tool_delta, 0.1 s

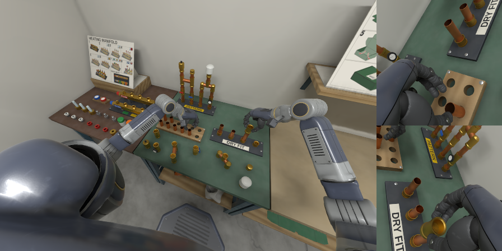R 302 477 376, 0 100 0, -48 0 88, 21, tips 15 29 124, 23 66 125, 6 66 124, -10 43 56, -22 42 51. L 12 553 442, 0 100 0, -86 0 -51, 31, tips 15 -24 124, 24 -70 126, 6 -70 125, -10 -40 66, -22 -40 59. Base. Head 22 51. Camera 1445, 0 78 63, 100 0 0

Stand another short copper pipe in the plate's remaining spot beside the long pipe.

R478507501500499509485t502517495i499491497m500492497r500499500l501499501 L497505506499500500500t500500500m500500500r500500500l500500500 B500500500
